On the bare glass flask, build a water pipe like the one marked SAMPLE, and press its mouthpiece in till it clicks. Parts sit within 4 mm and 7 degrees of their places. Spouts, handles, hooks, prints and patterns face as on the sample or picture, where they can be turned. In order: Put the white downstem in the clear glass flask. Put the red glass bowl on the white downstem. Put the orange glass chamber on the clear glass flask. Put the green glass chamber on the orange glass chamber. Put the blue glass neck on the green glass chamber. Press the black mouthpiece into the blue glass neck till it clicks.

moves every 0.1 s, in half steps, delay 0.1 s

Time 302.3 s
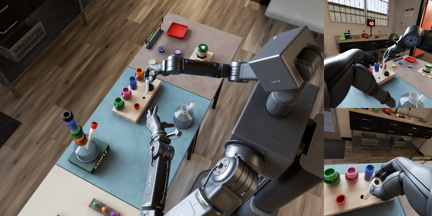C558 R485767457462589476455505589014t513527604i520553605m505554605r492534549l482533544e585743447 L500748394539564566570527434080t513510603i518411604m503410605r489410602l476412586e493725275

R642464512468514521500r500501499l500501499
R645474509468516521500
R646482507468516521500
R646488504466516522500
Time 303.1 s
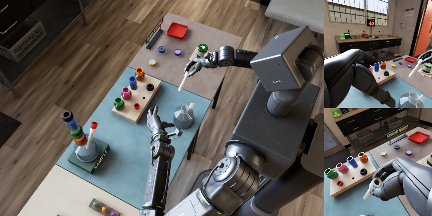C558 R532760459435562456467529590014t513527604i520553605m505554605r491535547l482535543e640733446 L500748394538564566570527434080t513510603i518411604m503410605r489410602l476412586e493725275

R619536480475514517500
R589546474479512513500
R558552469484510512500
R524546470
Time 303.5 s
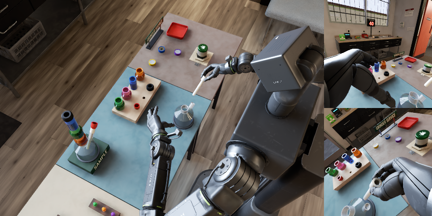C558 R550765455426549453471539587014t513527604i520553605m505554605r491535547l482535543e659724432 L500748394538564566570527434080t513510603i518411604m503410605r489410602l476412586e493725275

R503536476494504505500
R494520484
hold
hold
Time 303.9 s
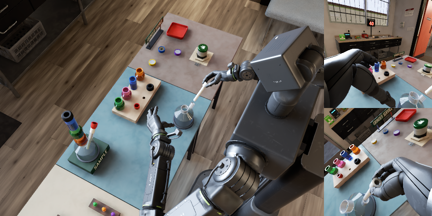C558 R551771451424545454471541587014t513527604i520553605m505554605r491535547l482535543e661726426 L500748394538564566570527434080t513510603i518411604m503410605r489410602l476412586e493725275

hold
R499502496503498495500
R495506494506498492500
R493508493508498491500
R492510491505498493500
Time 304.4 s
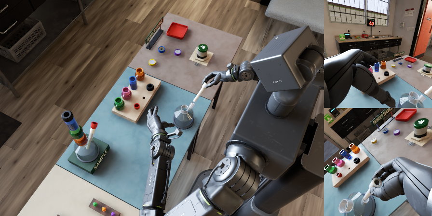C558 R551772451425546453472541587014t513527604i520553605m505554605r491535547l482535543e660727425 L500748394538564566570527434080t513510603i518411604m503410605r489410602l476412586e493725275

R492508491 L501498499500502500500
R493510490
R493510490501500499500
R495510491
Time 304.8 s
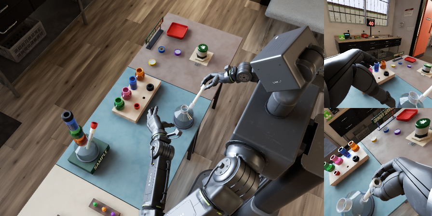C558 R549774450427550454472540588014t513527604i520553605m505554605r491535547l482535543e658730424 L500748394539564566570526433080t513510603i518411604m503410605r489410602l476412586e493725275

R495510491
R495508491
Re497502503
hold
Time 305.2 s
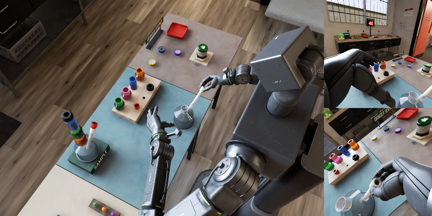C558 R548776448427551454472539588014t513527604i520553605m505554605r491535547l482535543e657732422 L500748394539564566569526433080t513510603i518411604m503410605r489410602l476412586e493724275

R501500499i497487496m500487494r500501500
hold
hold
R495508491
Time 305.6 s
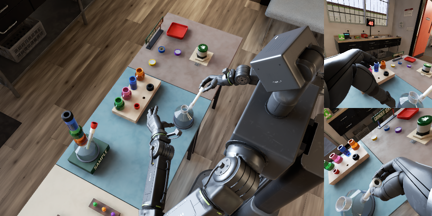C558 R548776448427551454472539588014t513527604i519553605m505554605r491536547l482535543e657732423 L500748394539564566569526433080t513510603i518411604m503410605r489410602l476412586e493724275

R487520485
R481528479
R480530478
R479528476
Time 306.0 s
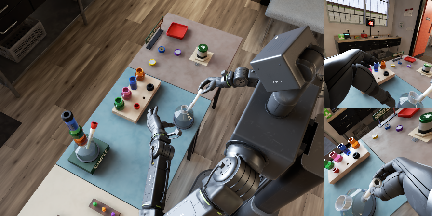C558 R546779446427551454472539588014t513527604i519553605m505554605r491536547l482535543e655735421 L500748394539564566569526433080t513510603i518411604m503410605r489410602l476412586e493724275

R480528478
R481528479
R484526479
R485522481
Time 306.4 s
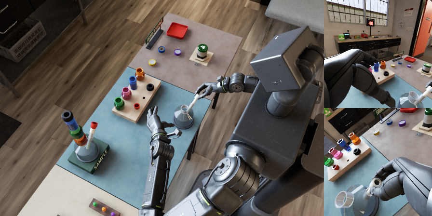C558 R542784443427551454472539588014t513527604i519553605m505554605r491536547l482535543e651740417 L500748394539564566569526433080t513510603i518411604m503410605r489410602l476412586e493724275

R488518484
R491514487
R493512490t501522491i499487495
hold
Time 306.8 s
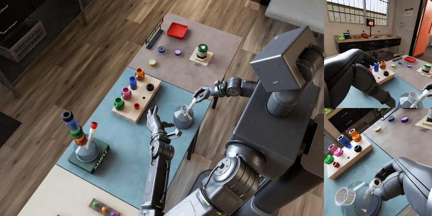C558 R540787440427551454472539588014t513527604i519553605m505554605r491536547l482535543e648743415 L500748394539564566569526433080t513510603i518411604m503410605r489410602l476412586e493724275

hold
hold
hold
Rt501512496i499494498m500493497
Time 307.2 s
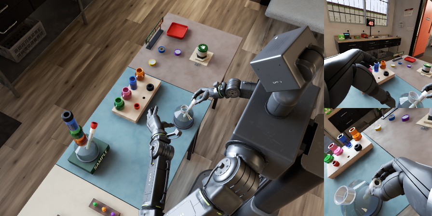C558 R539789439427551454472539588014t512527604i520552605m505554605r491536547l482535543e648744414 L500748394539564566569526433080t513510603i518411604m503410605r489410602l476412586e493724275

R501500499t501500500i500500501m500499500
Rt500499500i500501500m500501500
Rt500499500i500502500m500502500
Rt500499500i500502500m500502500
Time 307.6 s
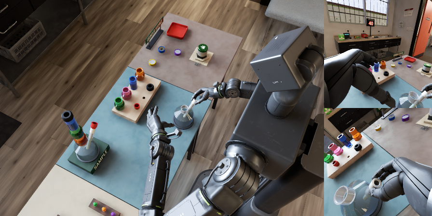C558 R539789439427551454472539588017t512525604i521554606m505555605r491536547l482535543e647744414 L500748394539564566569526433080t513510603i518411604m503410605r489410602l476412586e493724275

R503498500t500498500i500503500m500503500
R505494503t500491500i500508500m500508500r500498502l500499502
R508490506t500487500i500512500m500512500r500497503l501498503
R515484511m500509500r500499505l501498505
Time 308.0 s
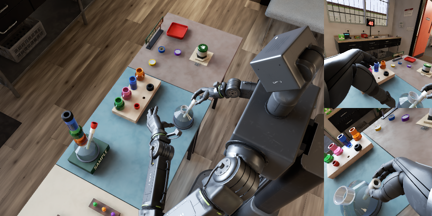C558 R539788439427551454472539588024t512521604i521558606m505559605r491536548l482535543e648743414 L500748394539564566569526433080t513510603i518411604m503410605r489410602l476412586e493724275

R522476518i499506500r500500503l500500503
R524462530504498499500r500500502l500500503
R513448539509494495500t501499500r500500502
R475442544518488490500
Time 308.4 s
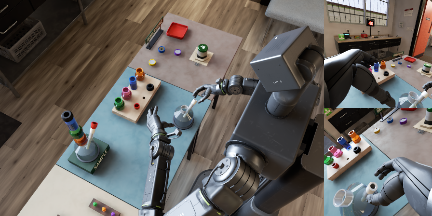C558 R542785442427551455472539588044t512511604i520568606m505568605r492534552l482533548e651740417 L500748394539564566569526433080t513510603i518411604m503410605r489410602l476412586e493724275

R430446544522482486500r500500502l500500501e437516583
R392462535528478483500r500500502e396538585
R373480523531478480500e371546578
R366498507532476479500
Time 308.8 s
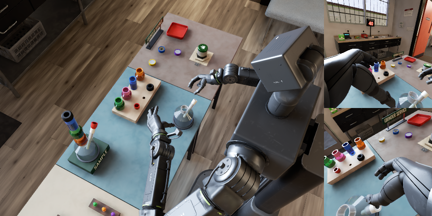C558 R536777449434560455468532589045t513510604i520568606m505568605r492534554l482533549e643742429 L500748394539564566569527433080t513510603i518411604m503410605r489410602l476412586e493724275

R366510497532476479500
R369518489534476481500
R371524484535476479500
R372532477535474479500
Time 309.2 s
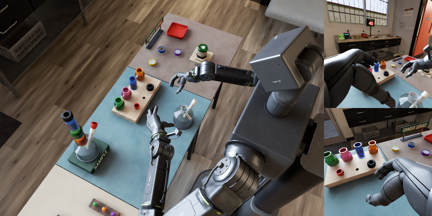C558 R511778451450577460457519588045t513510604i520568606m505568605r492534555l482533550e618749438 L500748394539564566570526433080t513510603i518411604m503410605r489410602l476412586e493725275

R373538475534474478500
R373542472532474479500
R376546469531476480500
R387548467528480483500
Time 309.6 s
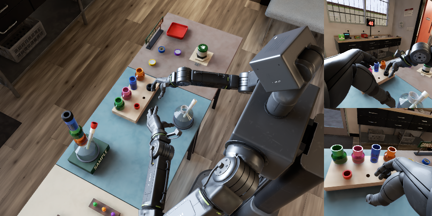C558 R489785448467589470446508584045t513510604i520568606m505568605r492534555l482533550e593751438 L500748394539564566570526433080t513510603i518411604m503410605r489410602l476412586e493725275

R403550466523482487500
R427550469516488491500
R449550470510492496500
R470546476
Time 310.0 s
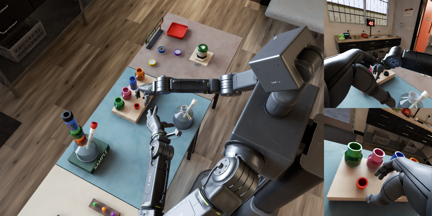C558 R472794443478596481437501578045t513510604i520568606m505568605r492534555l482533550e573748432 L500748394539564566570526433080t513510603i518411604m503410605r489410602l476412586e493725275

R484536482
R493520490500500500500
hold
R501502499
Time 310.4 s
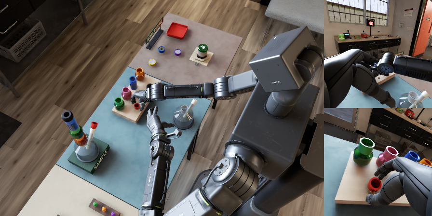C558 R467800440479596482436500577045t513510604i520568606m505568605r492534555l482533550e567747428 L500748394539564566570526433080t513510603i518411604m503410605r489410602l476412586e493725275

hold
hold
Rt500503500i500497500m500497500
Rt500509500i500492500m500491500
R501498501t500512500i500488500m500488500
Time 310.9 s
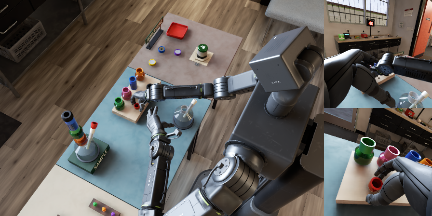C558 R467801440479596482436500577044t513511604i520567606m505567605r492534555l482533550e567747428 L500748394539564566569526433080t513510603i518411604m503410605r489410602l476412586e493725275

Rt500511500i500489500m500489500
Rt500503500m500494500
Rt500502499i500497499m500497499
Rt501512497i499494498m500494497r500500498l501500499
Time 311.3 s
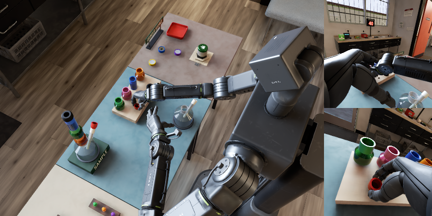C558 R467801440479596482436500577024t513520605i520556606m505557606r492534555l482533550e567747428 L500748394539564566569526433080t513510603i518411604m503410605r489410602l476412586e493725275

Rt502522493i499490496m499490495l501500498
Rt502525492i499489496m499489495r500500497
R503486500t502521493i499489497m499489496l501500498
R503472500t501517495i499492498m500491497r500500498l501500498
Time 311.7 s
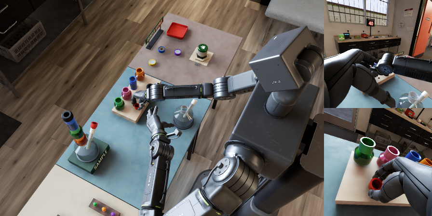C558 R467801440479596482436500577022t513521604i520555605m505556605r492534553l482533548e567747428 L500748394539564566569526433080t513510603i518411604m503410605r489410602l476412586e493725275

R503452500r500500498
R508434500499502501500r500500498l500500498e510494520
R532420509493506504500r500500498l500500498
R559414517485510508500t501518494i498491497m500490496r500500498
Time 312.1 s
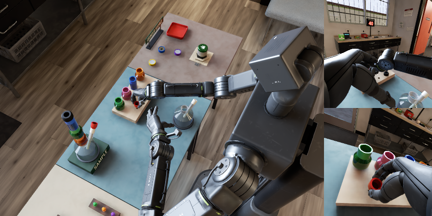C558 R467794440479596482437500577022t513521604i520555605m505556605r492534551l483533546e568747430 L500748394539564566569526433080t513510603i518411604m503410605r489410602l476412586e493724275

R586418527479514513500t502520494i498489497m499489496r500501498l500501498
R605426530475518514500t502523492i498488496m499488495
R616434530474520516500t502524492m499487495
R620442529471520515500r500501499l500501499
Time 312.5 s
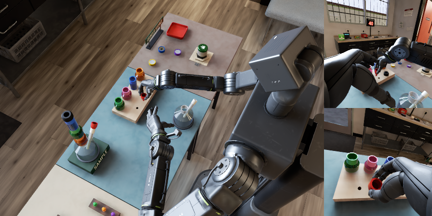C558 R476781443472593476441504581022t513521604i520555605m505556605r492534549l482534544e581749435 L500748394539564566569526433080t513510603i518411604m503410605r489410602l476412586e493724275

R625450528469520517500e626502521
R627458528469520517500e632494516
R630466526469522517500e638488508
R633472523469522517500m500488495r499501499e642482494
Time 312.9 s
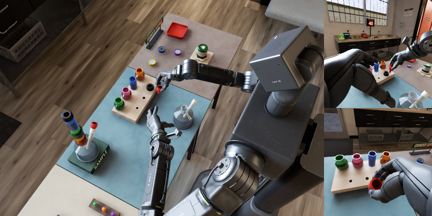C558 R499771448459583464452514587021t513521604i520554605m505556605r492535548l482535543e603750439 L500748394539564566569526433080t513510603i518411604m503410605r489410602l476412586e493724275

R635480519469522517500
R635488516469522517500
R637500512469520517500
R634512506471520515500
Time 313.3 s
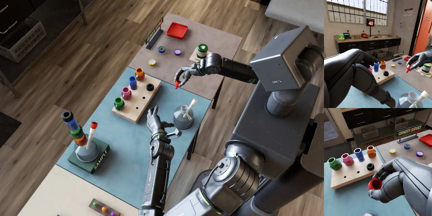C558 R521766451445571456461525589021t513521604i520554605m505556605r491536547l482535543e627747436 L500748394539564566569526433080t513510603i518411604m503410605r489410602l476412586e493724275

R625526498475518514500
R608540489478518512500
R576550480482514510500
R547554474485512508500
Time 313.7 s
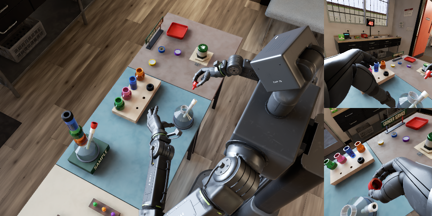C558 R542769451435558452468536588021t513521604i520554605m505556605r491536547l482535543e649739425 L500748394539564566569526433080t513510603i518411604m503410605r489410602l476412586e493724275

R517548474491508505500
R500536479494504503500t502522493i498490497m500490496
R494520487t501517495i499493498m500492497 L501500499
R496508493
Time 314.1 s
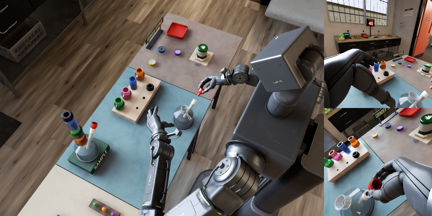C558 R547777447430552452471541587021t513521604i520554605m505556605r491536547l482535543e653738417 L500748394539564566569526433080t513510603i518411604m503410605r489410602l476412586e493724275

Ri499492498
hold
hold
R499502496500500497500
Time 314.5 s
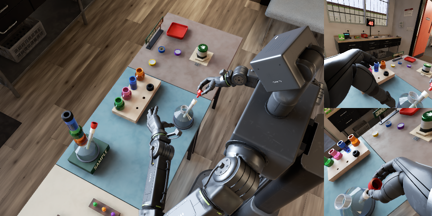C558 R546779447430552452471541586022t513521604i520555605m506556605r491536547l482535543e652739416 L500748394539564566569526433080t513510603i518411604m503410605r489410602l476412586e493724275

R495506494500498497500
R493508493502498496500
R492508491502498496500
R492508491
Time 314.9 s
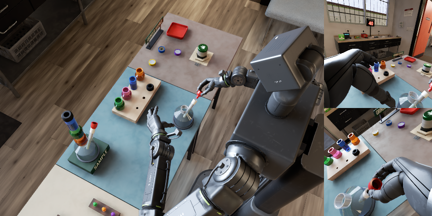C558 R545779446431553451471542586022t513521604i520555605m506556605r491536547l482535543e651740416 L500748394539564566569526433080t513510603i518411604m503410605r489410602l476412586e493724275

R493510490
R495510491
R495510491
R493510493
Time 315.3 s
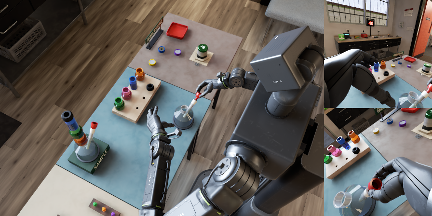C558 R544781445432555451471542586022t513521604i520555605m506556605r491536547l482535543e650741415 L500748394539564566569526433080t513510603i518411604m503410605r489410602l476412586e493724275

R493510493
R493510493
R495508491
hold
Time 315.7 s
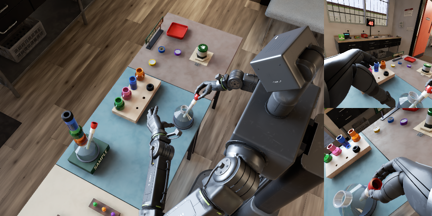C558 R543783444432555451471542586022t513521604i520555605m506556605r491536547l482535543e648743414 L500748394539564566569526433080t513510603i518411604m503410605r489410602l476412586e493724275

hold
hold
hold
R501500499t501509498i499496499m500495499
Rt499500500i500499500m500499500
